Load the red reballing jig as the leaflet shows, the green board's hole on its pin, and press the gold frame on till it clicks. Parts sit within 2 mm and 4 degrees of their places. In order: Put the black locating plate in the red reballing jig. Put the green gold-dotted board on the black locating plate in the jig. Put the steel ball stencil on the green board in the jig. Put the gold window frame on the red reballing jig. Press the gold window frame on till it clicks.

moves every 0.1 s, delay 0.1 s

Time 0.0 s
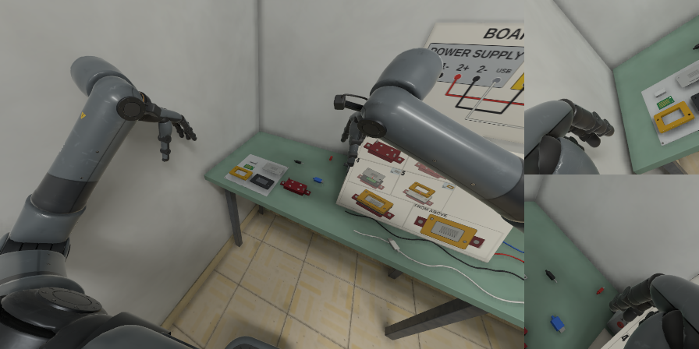C541 R556566356499600501529500596096t517487622i529606624m506607625r482607621e606556271 L434570365500600499471499404096t517513622i529394623m506393625r482393621e387583288

hold
R500499500 L500498500
R500495500e500495500 L500495500e500495500
R500489500e500489500 L500490500e500489499
R500484499e500484500 L500484499e500484499
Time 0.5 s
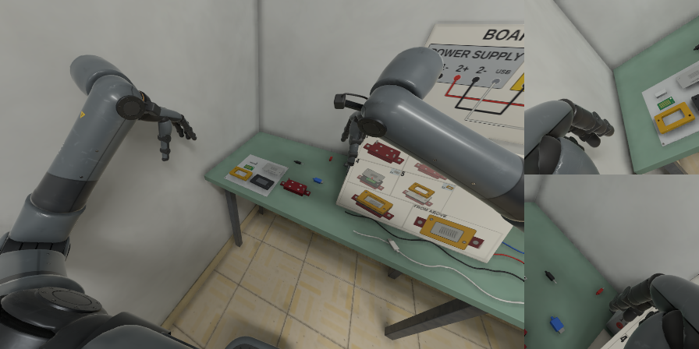C541 R556566356499600501529500596096t517487622i529606624m506607625r482607621e606556271 L434570365500600499471499404096t517513622i529394623m506393625r482393621e387583288

R500481499e500481500 L500480499e500481500
R500477500e500478500 L500476500e500478502
R500474500e499477501 L500474500e500476503
R500477500e500479501 L500477500e500478501
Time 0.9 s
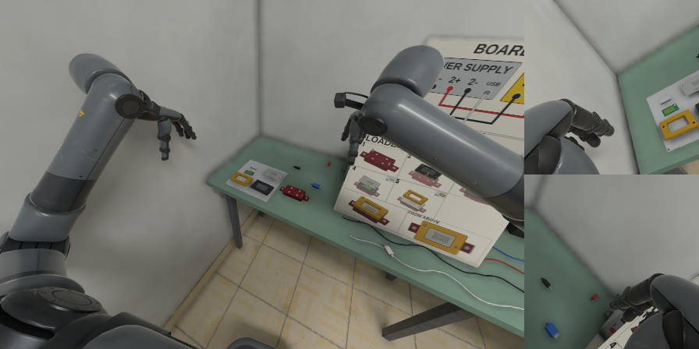C541 R556565356499600501529500596096t517487622i529606624m506607625r482607621e606557271 L434569365500600499471499404096t517513622i529394623m506393625r482393621e387583289

R500479500e500480500 L500480500e500480500
R500480500e500480500 L500480500e500481500
R500481500e500481500 L500481500e500481500
R500480500e500481500 L500480500e500481500
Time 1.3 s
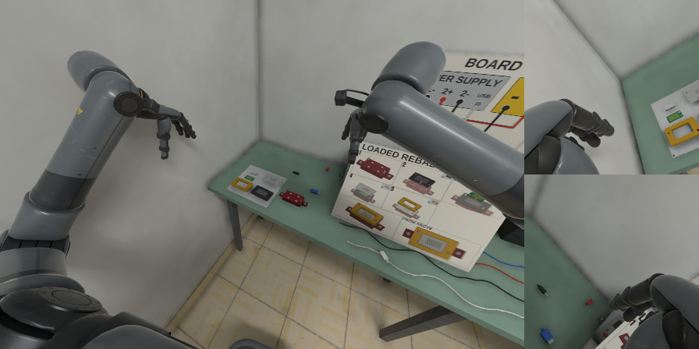C541 R556564356499600501529500596096t517487622i529606624m506607625r482607621e606556272 L434568365500600499471499404096t517513622i529394623m506393625r482393621e387583289

R500480500e500481500 L500481499e500481500
R500481499e500481500 L500481499e500481500
R500482499e500481499 L500482500e500481500
R500482500e500481500 L500482500e500481500
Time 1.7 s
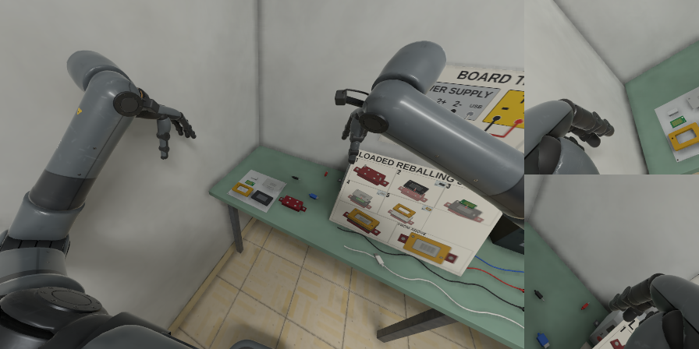C541 R556564356499600501529500596096t517487622i529606624m506607625r482607621e606556272 L434568365500600499471499404096t517513622i529394623m506393625r482393621e387583289

R500482500e500482500 L500482500e500482500
R500482500e500482500 L500482500e500482500
R500481500e500482500 L500481500e500481500
R500482500e500482500 L500482500e500481499
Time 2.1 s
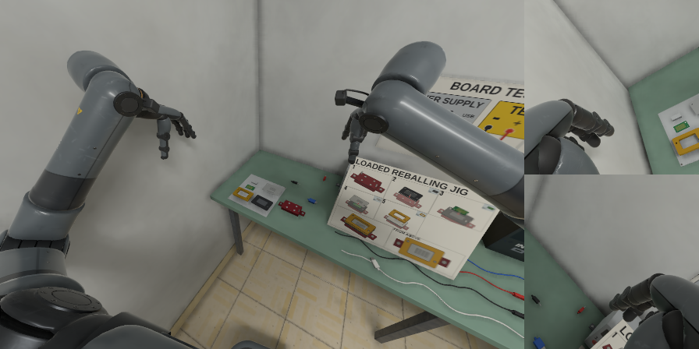C541 R556564356499600501529500596096t517487622i529606624m506607625r482607621e606556271 L434568365500600499471499404096t517513622i529394623m506393625r482393621e387583289

R500480500e500480500 L500480500e500480500
R500481500e500480500 L501480499e500481500
R500481500e500481500 L500480499e500481500
R500481499e500481500 L500481500e500481500
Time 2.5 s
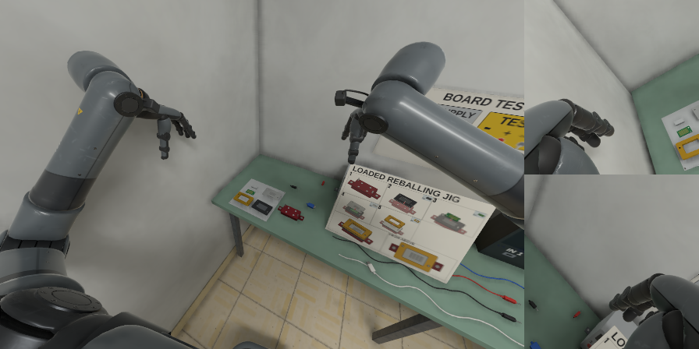C541 R556564356499600501529500596096t517487622i529606624m506607625r482607621e606556272 L434568365500600499471499404096t517513622i529394623m506393625r482393621e387583289

R500480499e500481500 L500481500e500481500
R500481500e500481500 L500482500e500482500
R500485500e500483499 L500485500e500484499
R501490500e501486498 L500490500e500487497
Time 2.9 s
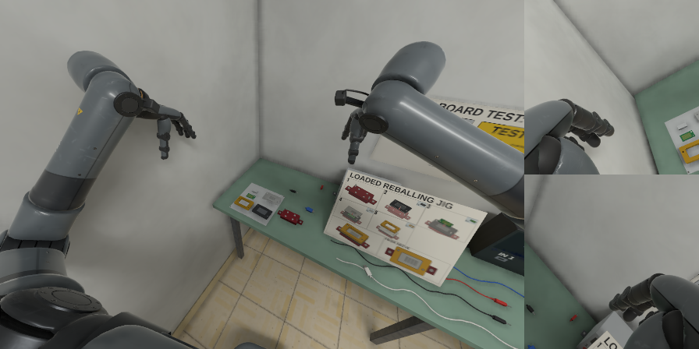C541 R555564356499600501529500596096t517487622i529606624m506607625r482607621e606556272 L434569365500600499471499404096t517513622i529394623m506393625r482393621e387582289

R500495500 L500494500
hold
R500500500 L500500500
hold
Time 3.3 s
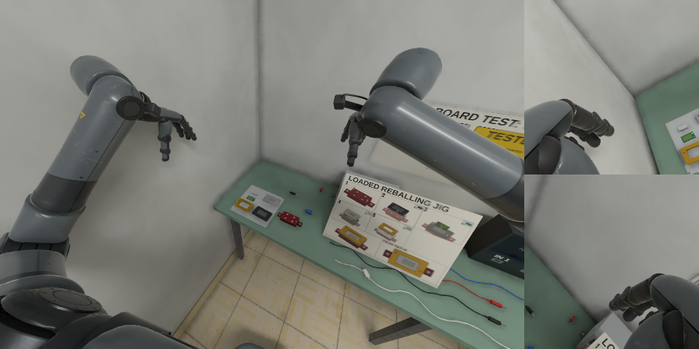C541 R555566356499600501529500596096t517487622i529606623m506607625r482607621e606556271 L434570365500600499471499404096t517513622i529394623m506393625r482393621e387582288

hold
hold
B502500494
B505500481
L502500501 B510500464
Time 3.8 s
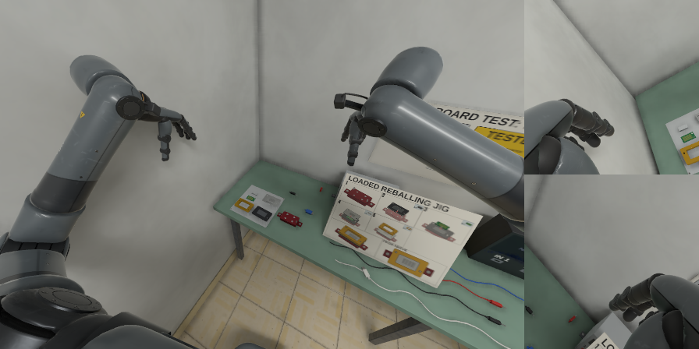C541 R556565356499600501529500596096t517487622i529606624m506607625r482607621e607556272 L434570365500600500471500404096t517513622i529394623m506393625r482393621e387582289

R503501501 B515499448
R505502501 L505500502 B518499437
B519499432
L502499500 B519499433
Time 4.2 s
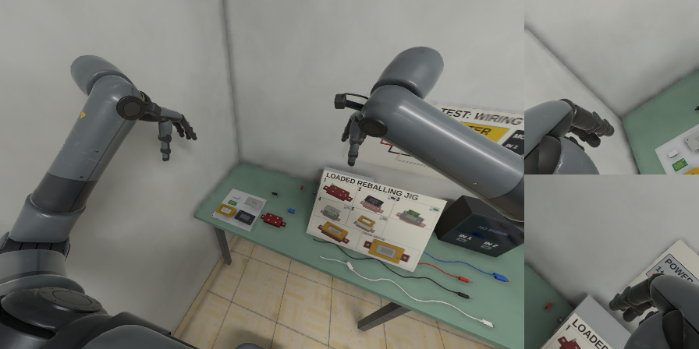C541 R556565356500600501529500596096t517487622i529606624m506607625r482607621e607556271 L435570365500600499471500404096t517513622i529394623m506393625r482393621e388582288

R500498498 B518499436
R499498498 B516499445
B513499457
B508500473
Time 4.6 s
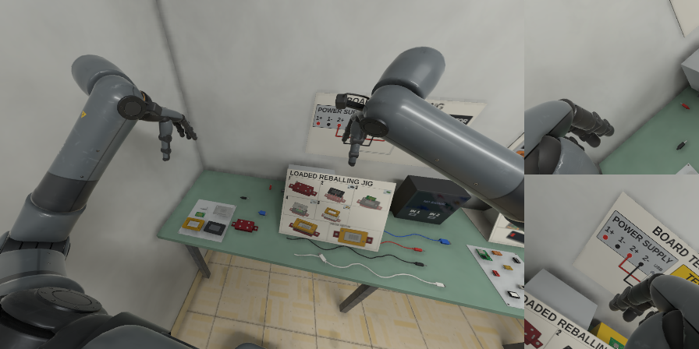C541 R556565356499600501529500596096t517487622i529606624m506607625r482607621e607556271 L435570365500600499471499404096t517513622i529394623m506393625r482393621e387582289

R497499499 L498499499 B503500489
R496498499 L496499497
R496498498
hold
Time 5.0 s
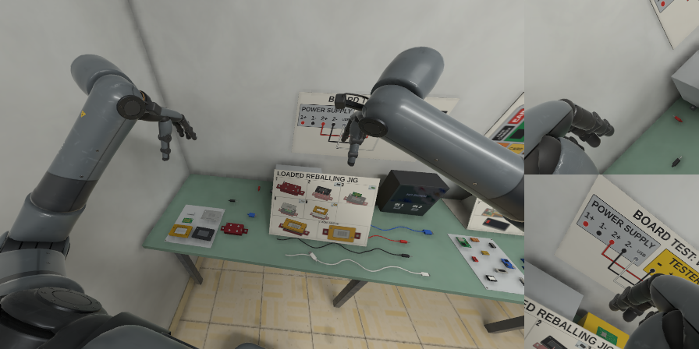C541 R556566356499600500529500596096t517487622i529606623m506607625r482607621e606556271 L434570365500600499471499404096t517513622i529394623m506393625r482393621e387582288

hold
hold
hold
hold
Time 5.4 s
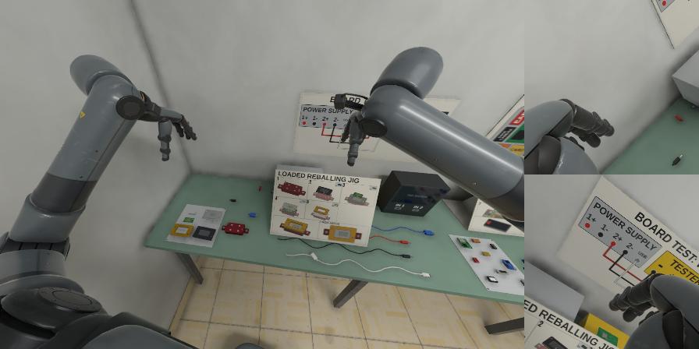C541 R556566356499600501529500596096t517487622i529606623m506607625r482607621e606556271 L434570365500600499471499404096t517513622i529394623m506393625r482393621e387582288

hold
hold
Lr501508501
Lr503537497
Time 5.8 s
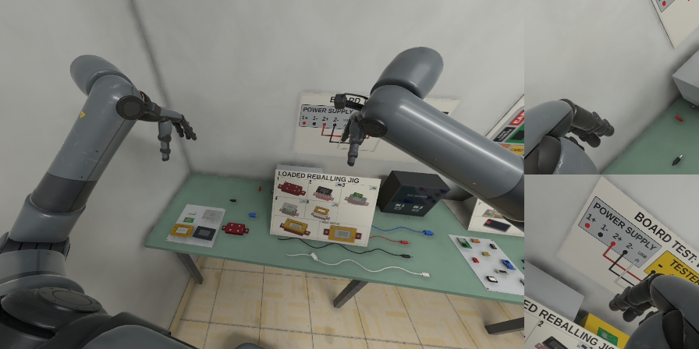C541 R556565356499600501529500596096t517487622i529606623m506607625r482607621e607556271 L434570365500600499471499404096t517513622i529394623m506393625r482393621e387582289

Lr505563472
Lr504556453
Lr502529451
hold
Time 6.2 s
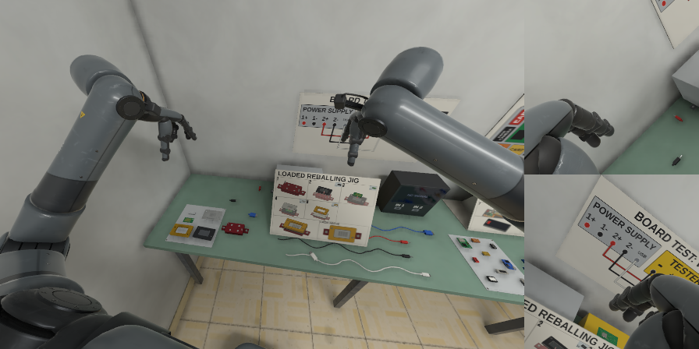C541 R556566356499600501529500596096t517487622i529606623m506607625r482607621e606556271 L434570365500600499471499404096t517513622i529394623m506393625r487454597e387582288

Lr500500490
Lr500500496
L500505499t500495501i499505501m500506500
L499513497t500489502i499511501m500511500
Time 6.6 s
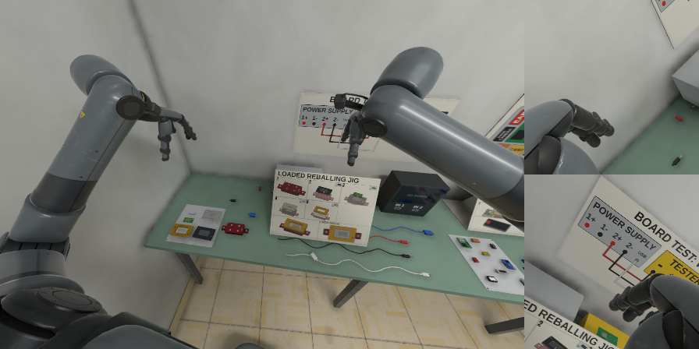C541 R556566356499600501529500596096t517487622i529606624m506607625r482607621e606556271 L434570365500600499471499404096t517513622i529394623m506393625r487460568e387582288

L497526496501499500500t500487502i499511501m500512500
L496541495501498500500t500488501i499512500m500512500
L497553494500498500500i500505500m500510500
L497561494500498500500i500504500m500505500
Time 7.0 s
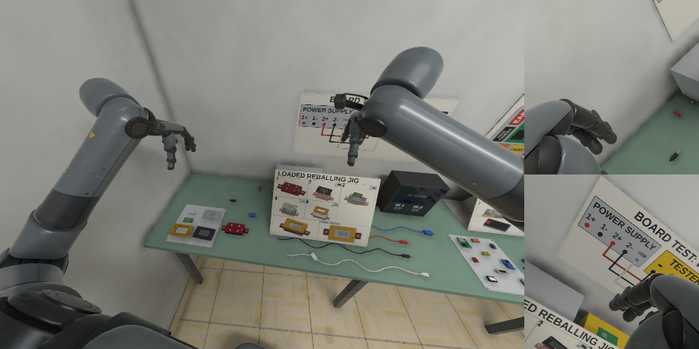C541 R556566356499600501529500596096t517487622i529606624m506607625r482607621e606556271 L433581363500600500473500404078t517501625i528407625m506406625r487460567e387589281

L497564494501498500500t500497498i500503500m500504500
L498565494501498500500t500501500i500504500m500503500
L498565495t500489501i499510500m500509499r500500498
L498566496501499500500t500499500i500501500m500501500r500500501
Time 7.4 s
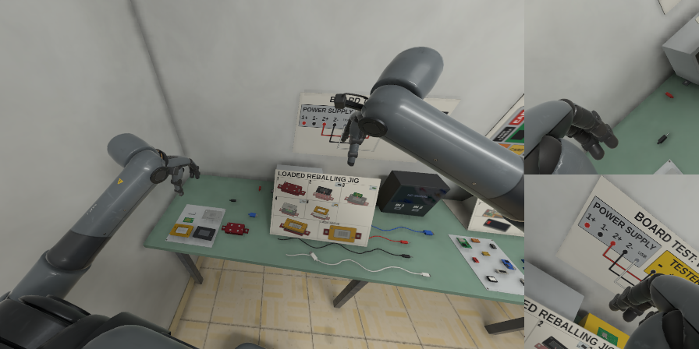C541 R556565356499600501529500596096t517487622i529606623m506607625r482607621e606556271 L432609361501600501475501403067t517496624i527412625m506413625r487460567e389600265

L498566497501498500500t500490500i500503500m500503500r500500499
L498565497501498500500t500503499i500496500m500496501r500500501
L499565497m500497500
L499566497501499500500
